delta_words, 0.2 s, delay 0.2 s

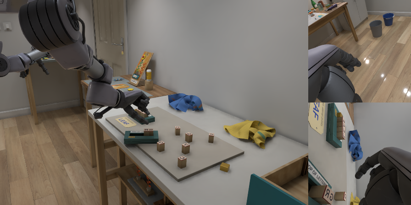R -26 348 862, 74 68 5, 14 -22 96, 34, tips 15 12 124, 23 80 126, 5 43 74, -11 40 66, -27 38 59. L -642 283 1319, 5 95 30, 100 -5 -2, 96, tips 15 12 123, 26 -105 124, 5 -106 125, -16 -106 122, -40 -102 103. Base. Camera 458, 0 32 95, 100 0 0

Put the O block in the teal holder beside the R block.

R right 64 down 24 away 25 tipnear 1 open 1t500500500i500500500m500500500r500500500l500500499 B500500500
